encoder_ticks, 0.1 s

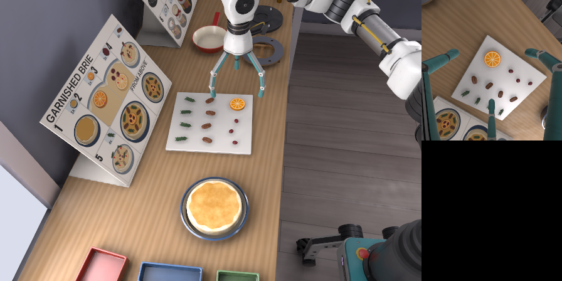R joints 108 70 -73 93 -88 109 111, 558 -395 103, 0 0 -100, -4 100 0, 147, tips 0 -79 200, 70 40 200, -69 40 200. Torso joints 161. Camera 548 341 841, 8 -58 -81, -100 -8 -5
3275,2846,1212,3104,1042,3285,3308,147,0,-79,200,70,40,200,-69,40,200,161

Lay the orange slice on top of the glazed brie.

3260,2853,1208,3113,1039,3268,3280,128,0,-68,200,60,35,200,-60,34,200,161
